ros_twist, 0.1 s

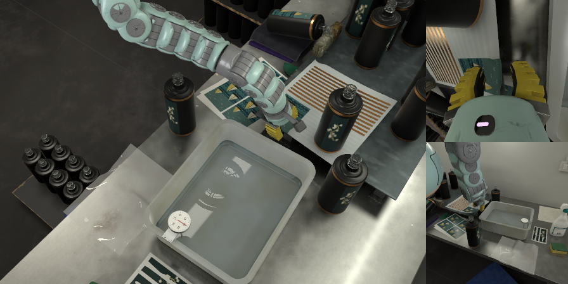R 372 402 107, -11 36 -93, 64 -69 -34, 45. Camera 1008 114 1023, -55 8 -83, 13 99 0

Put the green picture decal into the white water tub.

twist: {linear: {x: 0.011, y: 0.008, z: -0.051}, angular: {x: 0.00, y: 0.00, z: 0.00}}
gripper: {position: 0.023}
